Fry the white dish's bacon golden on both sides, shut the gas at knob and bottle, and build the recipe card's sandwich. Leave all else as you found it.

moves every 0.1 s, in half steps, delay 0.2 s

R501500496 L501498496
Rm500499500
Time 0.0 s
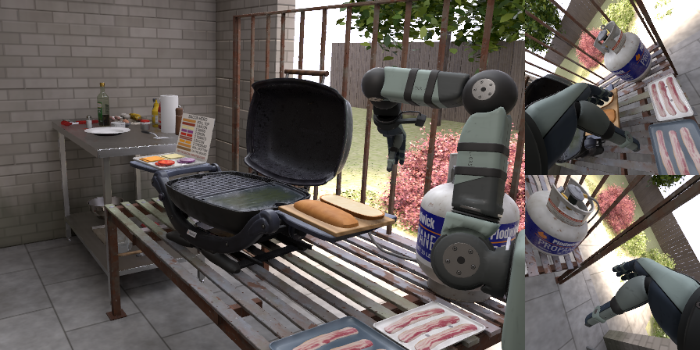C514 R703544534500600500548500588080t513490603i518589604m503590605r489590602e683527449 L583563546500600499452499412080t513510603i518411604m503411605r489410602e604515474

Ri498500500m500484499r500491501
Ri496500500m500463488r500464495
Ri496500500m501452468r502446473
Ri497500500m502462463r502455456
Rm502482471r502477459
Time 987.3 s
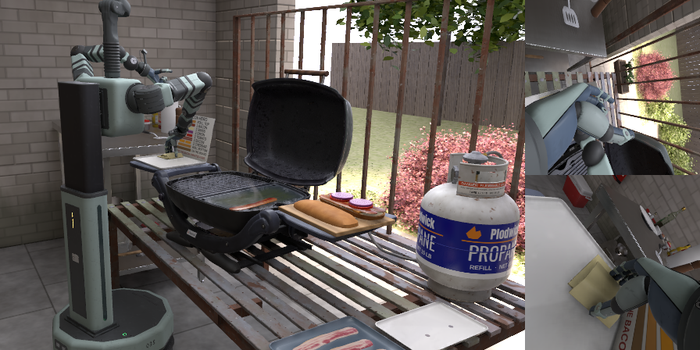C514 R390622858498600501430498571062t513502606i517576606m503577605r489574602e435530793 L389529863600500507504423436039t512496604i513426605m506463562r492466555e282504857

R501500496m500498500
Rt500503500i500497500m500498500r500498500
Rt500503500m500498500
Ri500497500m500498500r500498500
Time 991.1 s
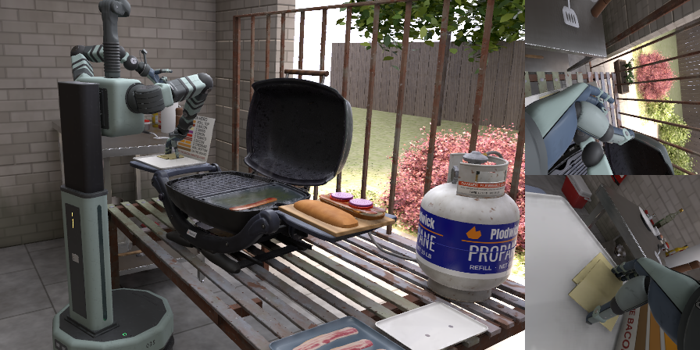C514 R390623858497600503430496571080t512492604i517584605m503585605r489585602e436531793 L389529863600500507504423436039t512496604i513426605m506463562r492466555e282504858

Rt500512503i500496501m500500501
Rt500514503i500494501r500500501
R501498496m500498500r500499500
R501500496t501512502i500496501
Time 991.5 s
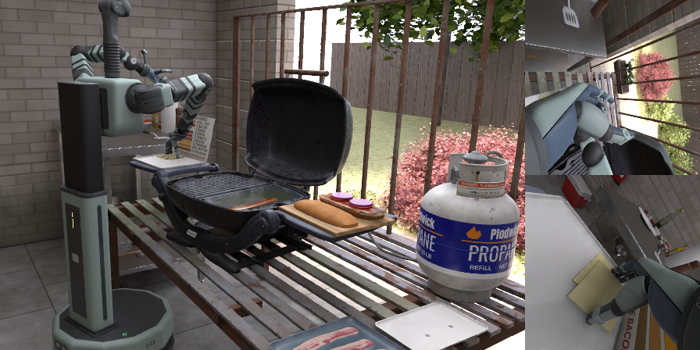C514 R390623858498600503430496571077t512494605i517583606m503584606r489581602e436531793 L389529863600500507504423436039t512496604i513426605m506463562r492466555e282504857

R503500495t501510501i500496501
R503500493t501505501i500498501r500499500
Rt500503500i500498500
R501498496i500498500r500499500
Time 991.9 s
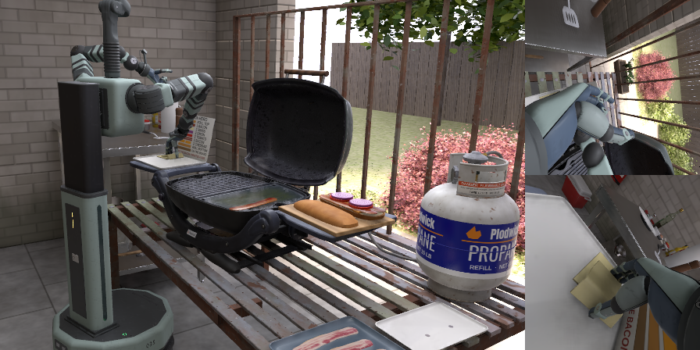C514 R391623857498600503430496571067t513502606i517581607m503583605r489580602e436530792 L389529863600500507504423436039t512496604i513426605m506463562r492466555e282504858

hold
Rt500503500r500499500
Rt500504500i500499500m500499500r500499500
Rt500505500i500498500m500498500
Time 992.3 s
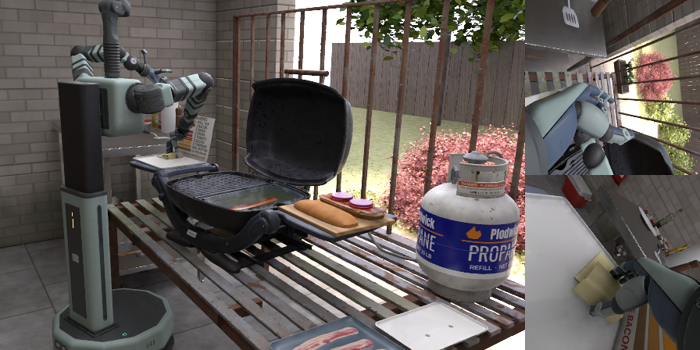C514 R391623857498600503430496571066t512502606i517579607m503583605r490579602e437530792 L389529863600500507504423436039t512496604i513426605m506463562r492466555e282504857

Rt501505500r500499500
R501500496i500497500m500498500r500498500
R503500493t500504500m500498500
R503498493i500497500m500498500r500497500
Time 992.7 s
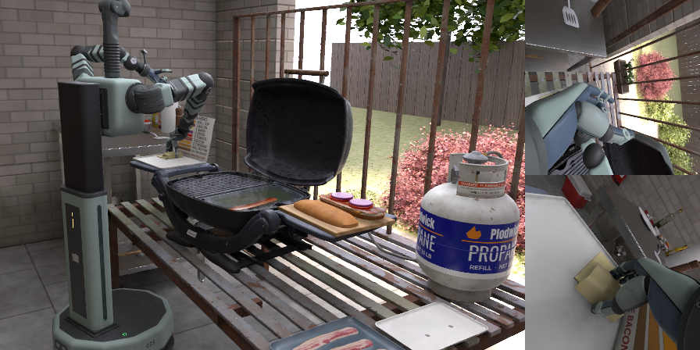C514 R391623857497600503430496571060t513507605i517577606m503581605r490578602e437530792 L389529863600500507504423436039t512496604i513426605m506463562r492466555e282504857

R503498495t500503500m500497500
R503498495i500498500r500497500
Rt500503500i500498500m500498500
R503498495m500498500r500498500
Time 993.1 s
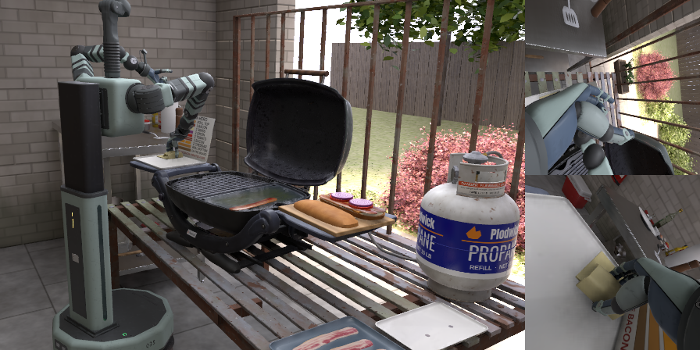C514 R391623856497600503430496571055t513509605i517575606m504578605r490576602e437530791 L389529863600500507504423436039t512496604i513426605m506463562r492466555e282504857

Rt500502499i500498499
R501498496t500503499i500497499m500498500r500498500
Rt500503499i500496499m500497500r500498500
Ri500496500m500496500r500495500
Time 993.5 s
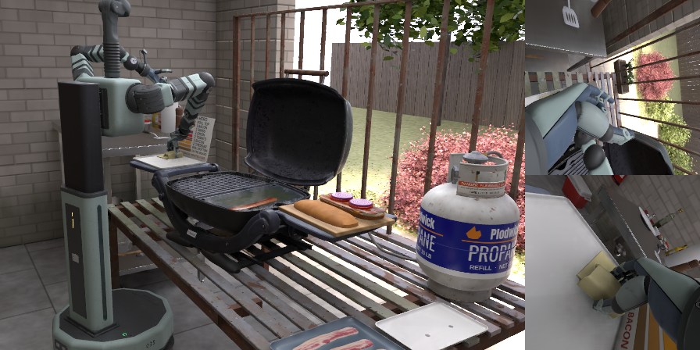C514 R392623856497600503430496571051t513511605i517573606m504576605r490573602e437530791 L389529863600500507504423436039t512496604i513426605m506463562r492466555e282504857

Rm500496500r500494500
Rm500496500r500494500
R500498498502500502500i500498500r500496500
R502496498r500497500
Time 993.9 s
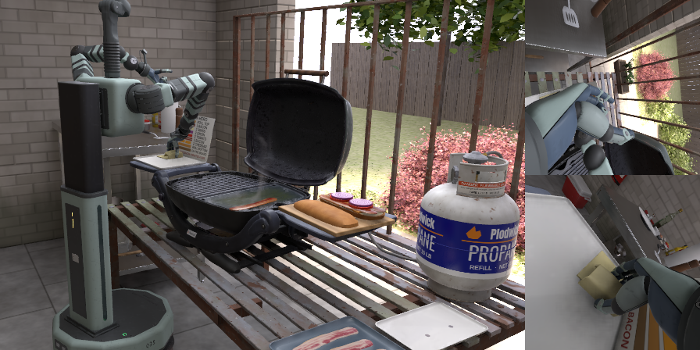C514 R392623856497600503430496571045t513513604i517570606m504572605r490567602e437530791 L389529863600500507504423436039t512496604i513426605m506463562r492466555e282504857

R501496496502500502500m500499500
R499496496502500502500m500499500r500498500
R499496496502500502500i500499500
R499496496502500502500m500499500
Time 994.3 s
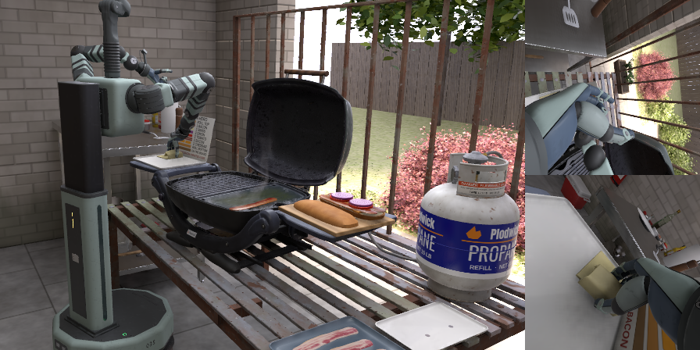C514 R392622856496600505430494571044t513513604i517569606m504570605r490565602e438530790 L389529863600500507504423436039t512496604i513426605m506463562r492466555e282504857

R500496498502500502500r500499500
Ri500499500
Rr500499500
Rm500499500
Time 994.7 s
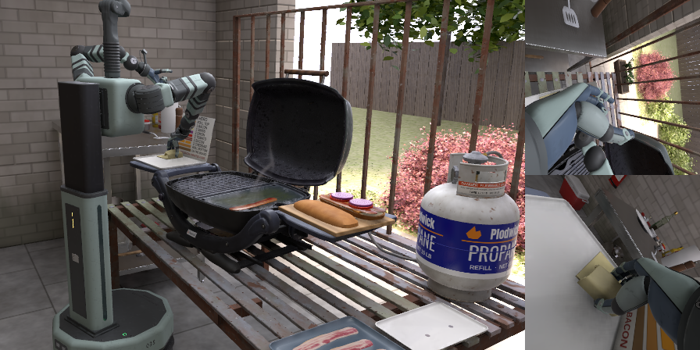C514 R392622856495600506430493571043t513513604i517568606m504569605r490564602e439530790 L389529863600500507504423436039t512496604i513426605m506463562r492466555e282504857

hold
hold
R501498496t500504500i500497500m500499500
R503498493500500502500t500506499i500496499m500498499
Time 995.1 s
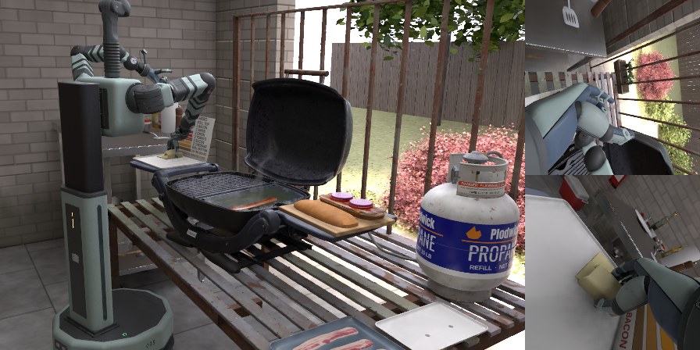C514 R392622856495600506430492571043t513513604i517568606m504569606r490563602e439530790 L389529863600500507504423436039t512496604i513426605m506463562r492466555e282504857

R505498493t500506499i500496499r500499500
R505498493502500502500i500497500m500498500r500498500
Rt500502500r500497500
R503498493t500500501
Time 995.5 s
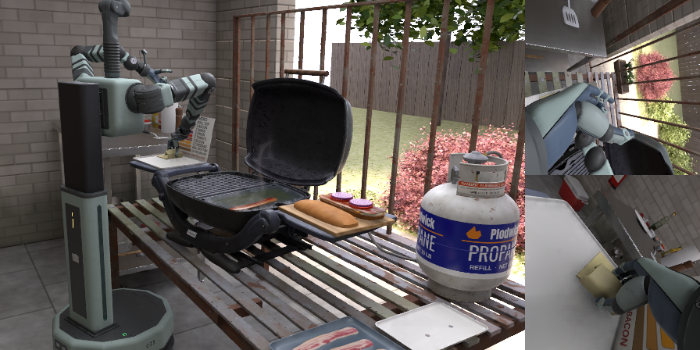C514 R392622855494600506430491571035t513518604i517565605m504567605r490563602e440530789 L389529863600500507504423436039t512496604i513426605m506463562r492466555e282504857

Rm500499500e507506495
R503496495502500502500m500499500r500498500
Rt500501500i500499500m500498500
Ri500498500r500498500
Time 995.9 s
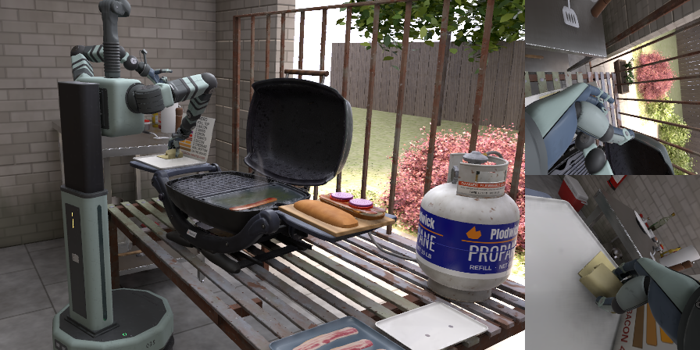C514 R393622855494600507430491571035t513517605i517564606m504566605r490561602e441531788 L389529863600500507504423436039t512496604i513426605m506463562r492466555e282504857

hold
hold
Rm500499500r500499500
Rt500499500i500501500m500501500r500502500
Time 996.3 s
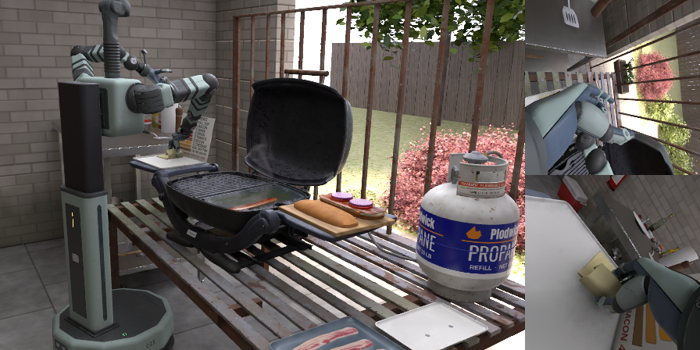C514 R393622855493599508430490571033t513517605i517563606m504564605r490559602e442531788 L389529863600500507504423436039t512496604i513426605m506463562r492466555e282504857

Rt500496500i500503500m500503500r500506500
Rt500494500i500505500m500504500r500509500
Rt500494500i500505500r500508500
hold
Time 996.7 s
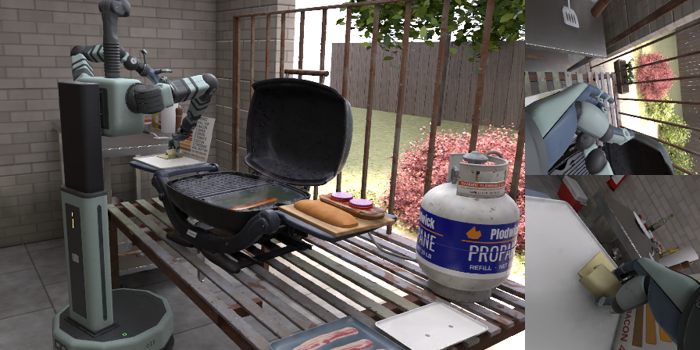C514 R393622855493599508430490571039t513514605i517565606m504566605r490564602e442531788 L389529863600500507504423436039t512496604i513426605m506463562r492466555e282504857

Rt500498500
hold
hold
hold
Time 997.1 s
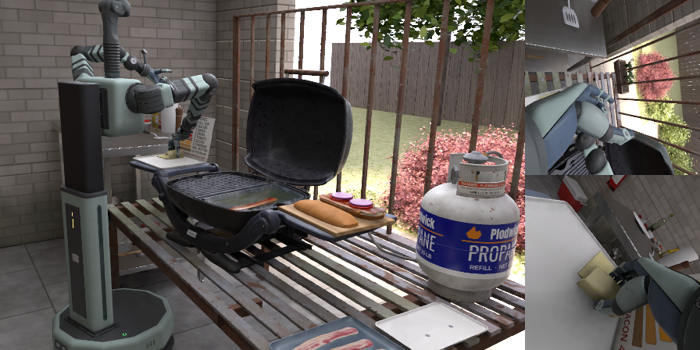C514 R393621855493599508430490571045t512510605i517568606m504568605r490568602e442531788 L389529863600500507504423436039t512496604i513426605m506463562r492466555e282504857

R501500496t500502500i500498500m500498500r500498500
Rt500505500i500495500m500495500r500495500
R501500496
R501498496t500500499i500495500m500495500r500495500
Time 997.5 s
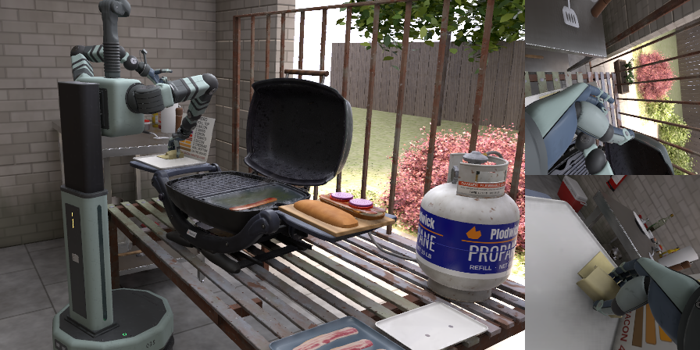C514 R393622855493599508430490571044t512511605i517568606m504567605r490568602e442531788 L389529863600500507504423436039t512496604i513426605m506463562r492466555e282504857

R503498493t500503500i500499500m500501500r500496500
Rt500506499i500498499m500500499
hold
Rt500507499i500497499m500497499r500497500
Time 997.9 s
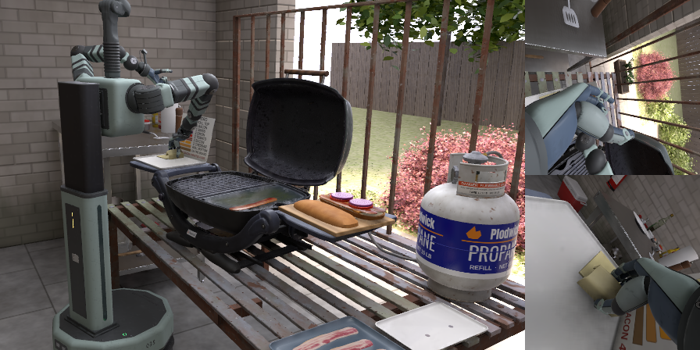C514 R394622854493599507430490571037t513514604i517564605m504564605r490561602e442531787 L389529863600500507504423436039t512496604i513426605m506463562r492466555e282504857

Ri500497500r500497500
Ri500497500r500497500
Rt500504500i500497500m500498500r500498500
Ri500497500r500498500
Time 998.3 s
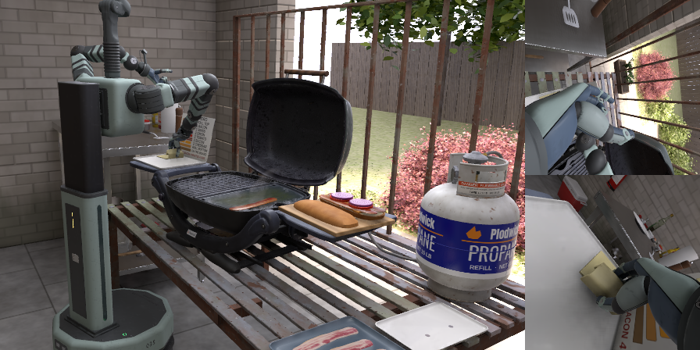C514 R394622854493599508430490571029t513519604i517561605m504562604r490558602e442531787 L389529863600500507504423436039t512496604i513426605m506463562r492466555e282504857

Rm500498501r500498500
Rr500497500
R500496498t500501500m500498500
R500492498r500497500
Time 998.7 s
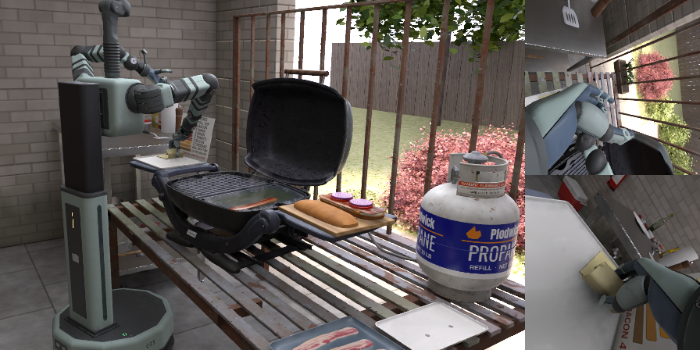C514 R394622854493599508430490571025t513522604i517559605m504560605r490557602e442531787 L389529863600500507504423436039t512496604i513426605m506463562r492466555e282504857

R500490498
R501490496t500499500
R501490496
R502490498
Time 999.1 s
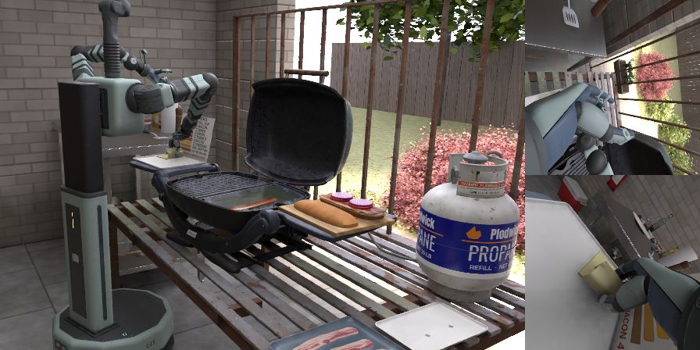C514 R394620854493599507430490571024t513521604i517558605m504559605r490554602e442530787 L389529863600500507504423436039t512496604i513426605m506463562r492466555e282504857

R500488498
R500490498
R500492498
hold
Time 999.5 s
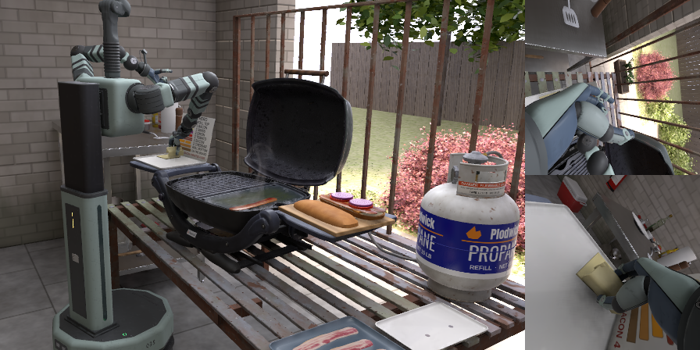C514 R394618854493599508430490571026t513520604i517558605m504559605r490554602e442528786 L389529863600500507504423436039t512496604i513426605m506463562r492466555e282504857

hold
R501498496
hold
hold
hold
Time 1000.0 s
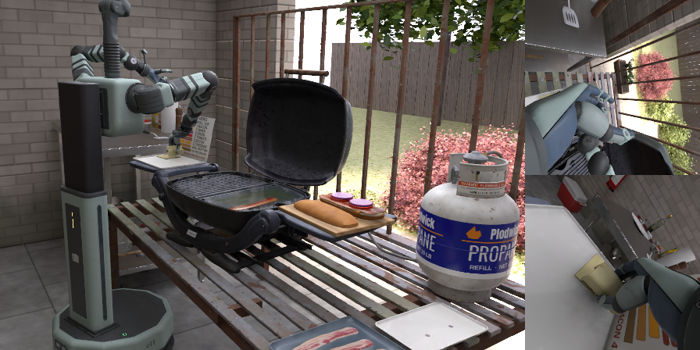C514 R394618854493599508430490571026t513520604i517558605m504559605r490554602e442528786 L389529863600500507504423436039t512496604i513426605m506463562r492466555e282504857

R491500506495500497500
R484500513493500493500
R480502515493500493500
R484508513495500495500
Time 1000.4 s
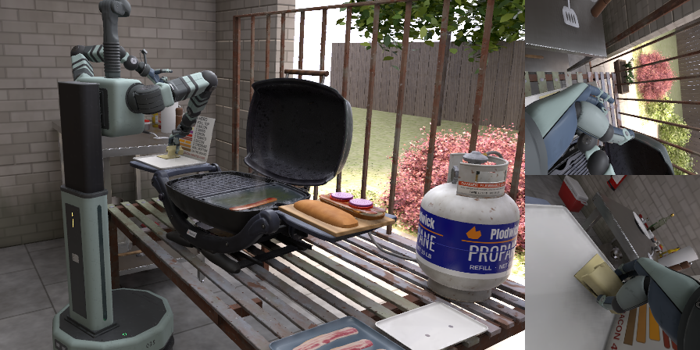C514 R392618855496600505430494571026t513520604i517558605m504559605r490554602e439527789 L389529863600500507504423436039t512496604i513426605m506463562r492466555e282504857

R491512506497500496500
R498514500
hold
R501502496
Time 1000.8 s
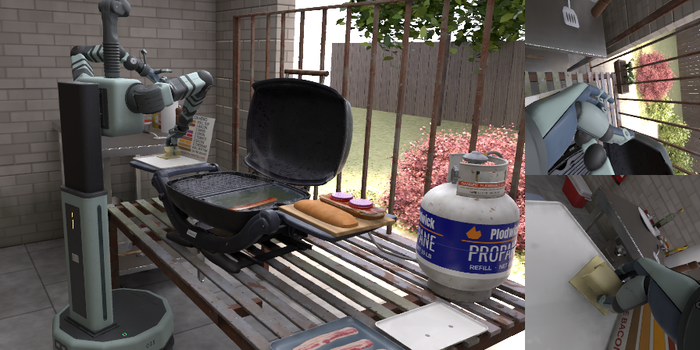C514 R390621858498600502430498571026t513520604i517558605m504559605r490554602e436529792 L389529863600500507504423436039t512496604i513426605m506463562r492466555e282504857

hold
hold
hold
Rt500498500i500502500m500502500r500503500
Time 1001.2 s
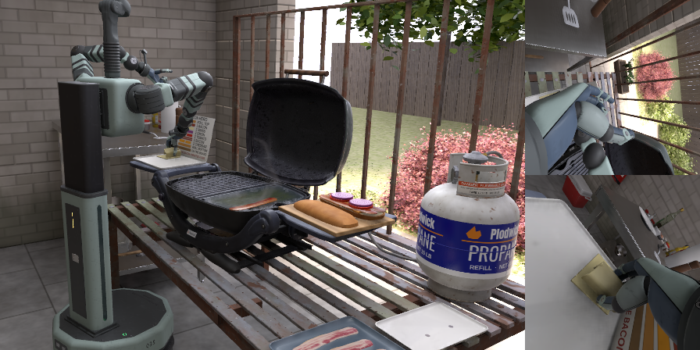C514 R390621858498600502430498571026t513520604i517558605m504559605r490554602e436529792 L389529863600500507504423436039t512496604i513426605m506463562r492466555e282504857

Rt500494501i500506501m500506501r500509500
Rt500492500i500508500m500508500r500511500
Ri500507500m500507500r500511500
hold
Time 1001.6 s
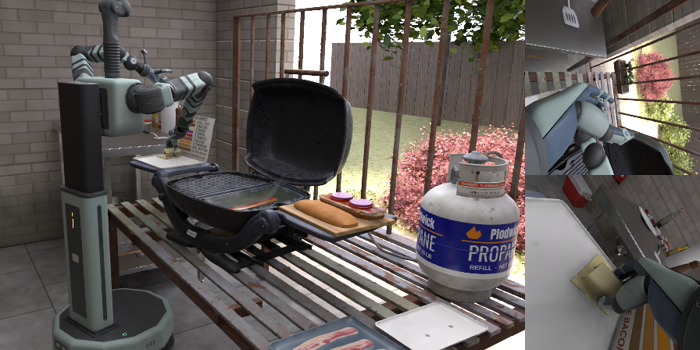C514 R390621858498600502430497571038t513514605i517565605m504565605r490562602e436529792 L389529863600500507504423436039t512496604i513426605m506463562r492466555e282504857

hold
hold
hold
hold
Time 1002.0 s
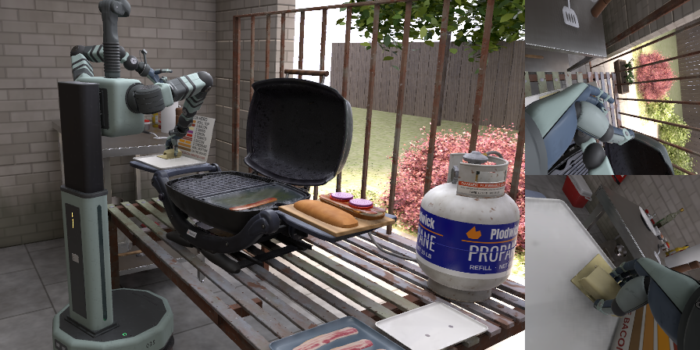C514 R390621858498600502430498571043t513512604i517567605m504568605r490567602e436529792 L389529863600500507504423436039t512496604i513426605m506463562r492466555e282504857

Rt500502500i500498500m500499500r500498500
R501500496t500505500i500495500m500496500r500495500
R503500495
Rt500500501i500495500m500496500
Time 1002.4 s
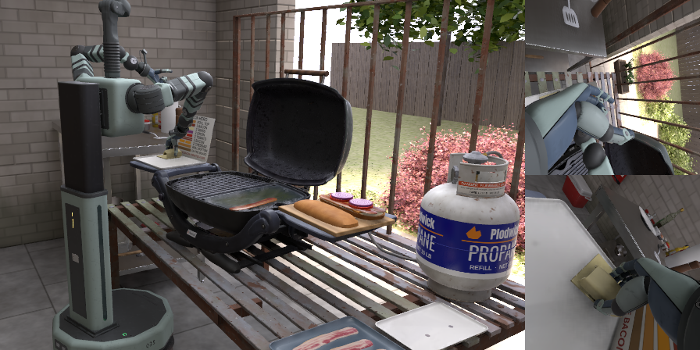C514 R390621857498600502430498571041t513513604i517566605m504567605r490566602e436529792 L389529863600500507504423436039t512496604i513426605m506463562r492466555e282504857

R501498496t500501500i500499500m500501500r500497500
R501498496t500505499i500498499m500501500
Ri500499500
Rt500507499i500497500m500498500r500497500
